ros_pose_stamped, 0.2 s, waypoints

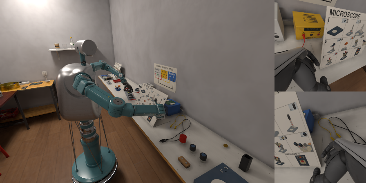R 561 -295 122, -33 76 -56, 87 2 -50, 22, tips 17 21 107, 17 72 107, 6 44 74. L 449 193 167, -30 -77 -55, -87 -2 50, 22, tips 17 -21 107, 17 -72 108, 7 -43 74. Base. Camera 201 -1148 698, 24 90 -36, 96 -27 -4
right_pose: {position: {x: 0.5610, y: -0.2951, z: 0.1221}, orientation: {x: -0.691, y: -0.548, z: -0.121, w: 0.456}}
right_gripper: {position: 0.0216}
right_thumb: {thumb_x: 0.0167, thumb_y: 0.0214, thumb_z: 0.1065}
right_index: {index_x: 0.0168, index_y: 0.0723, index_z: 0.1073}
right_middle: {middle_x: 0.0061, middle_y: 0.0437, middle_z: 0.0742}
left_pose: {position: {x: 0.4492, y: 0.1932, z: 0.1671}, orientation: {x: 0.702, y: -0.534, z: 0.128, w: 0.454}}
left_gripper: {position: 0.0216}
left_thumb: {thumb_x: 0.0168, thumb_y: -0.0211, thumb_z: 0.1067}
left_index: {index_x: 0.0166, index_y: -0.0723, index_z: 0.1079}
left_middle: {middle_x: 0.0066, middle_y: -0.0430, middle_z: 0.0744}
base: {forward: 0.0000, left: 0.0000, turn_left: 0.000}

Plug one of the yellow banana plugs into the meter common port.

right_pose: {position: {x: 0.5614, y: -0.2944, z: 0.1218}, orientation: {x: -0.691, y: -0.548, z: -0.121, w: 0.455}}
right_gripper: {position: 0.0220}
right_thumb: {thumb_x: 0.0169, thumb_y: 0.0209, thumb_z: 0.1067}
right_index: {index_x: 0.0164, index_y: 0.0724, index_z: 0.1072}
right_middle: {middle_x: 0.0060, middle_y: 0.0438, middle_z: 0.0736}
left_pose: {position: {x: 0.4497, y: 0.1937, z: 0.1667}, orientation: {x: 0.702, y: -0.534, z: 0.128, w: 0.454}}
left_gripper: {position: 0.0214}
left_thumb: {thumb_x: 0.0168, thumb_y: -0.0209, thumb_z: 0.1067}
left_index: {index_x: 0.0167, index_y: -0.0724, index_z: 0.1079}
left_middle: {middle_x: 0.0066, middle_y: -0.0430, middle_z: 0.0746}
base: {forward: 0.0117, left: -0.0514, turn_left: 0.063}
